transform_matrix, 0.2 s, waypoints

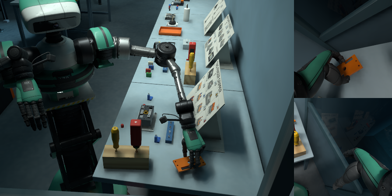R 358 -138 299, -1 0 -100, 100 1 -1, 96, tips 15 -12 123, 21 106 124, 4 106 125, -13 107 122, -28 104 102. L 579 368 49, 2 -1 -100, -99 12 -2, 50, tips 15 -15 124, 23 -79 125, 7 -81 125, -10 -42 56, -22 -38 54. Base. Camera 1209 -144 883, -74 37 -55, 45 89 0
right matrix: -0.007 1.000 -0.005 0.358 1.000 0.007 -0.002 -0.138 -0.002 -0.005 -1.000 0.299; gripper: 0.096; thumb: 0.015 -0.012 0.123; index: 0.021 0.106 0.124; middle: 0.004 0.106 0.125; ring: -0.013 0.107 0.122; little: -0.028 0.104 0.102
left matrix: -0.118 -0.993 0.018 0.579 -0.993 0.118 -0.014 0.368 0.011 -0.020 -1.000 0.049; gripper: 0.050; thumb: 0.015 -0.015 0.124; index: 0.023 -0.079 0.125; middle: 0.007 -0.081 0.125; ring: -0.010 -0.042 0.056; little: -0.022 -0.038 0.054
base: 0.000 0.000 0.000

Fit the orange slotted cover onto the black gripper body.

left matrix: -0.119 -0.993 0.017 0.571 -0.993 0.118 -0.014 0.350 0.012 -0.019 -1.000 0.071; gripper: 0.035; thumb: 0.015 -0.029 0.123; index: 0.023 -0.073 0.125; middle: 0.007 -0.072 0.123; ring: -0.010 -0.041 0.057; little: -0.021 -0.038 0.054
